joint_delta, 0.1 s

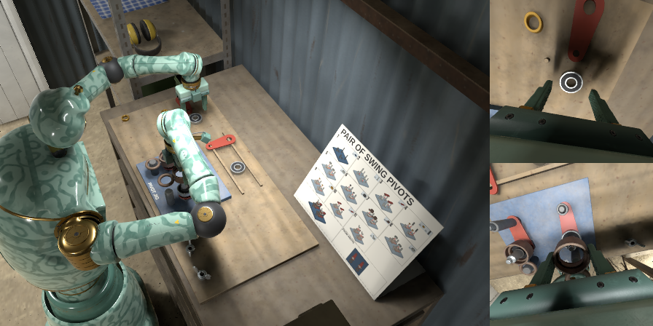R joints 109 22 -74 111 -127 132 40, 420 -55 147, 0 0 -100, 5 -100 0, 60. L joints 99 43 -77 83 130 -125 -4, 586 276 69, 0 0 -100, 100 4 0, 70. Torso joints 229. Base. Camera 207 -960 1233, 28 59 -75, 90 -44 -1

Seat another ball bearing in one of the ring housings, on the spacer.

R496501498501499497500490 L494501502502493505498500 B500500500
